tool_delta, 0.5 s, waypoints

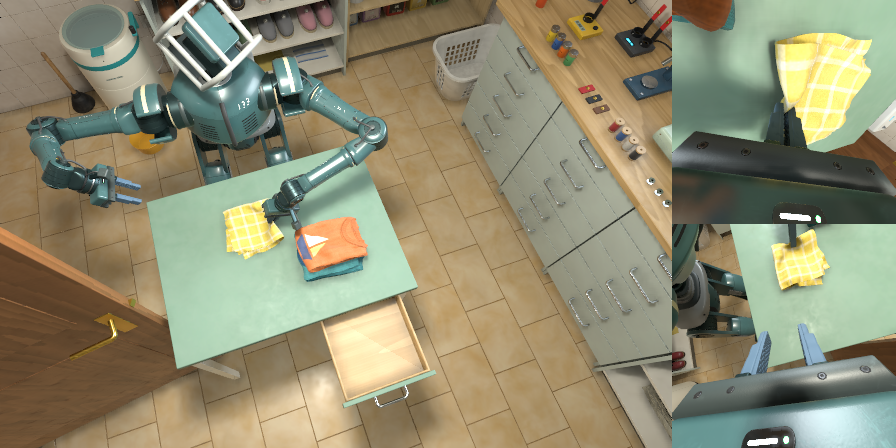R -589 1133 592, 60 79 14, 24 -1 -97, 39. L -219 1354 610, -44 90 -4, -85 -43 -30, 3. Base. Camera 2184, 0 92 40, 100 0 0

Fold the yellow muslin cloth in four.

R500502502499501500504 L499512493505501500498 B500500500
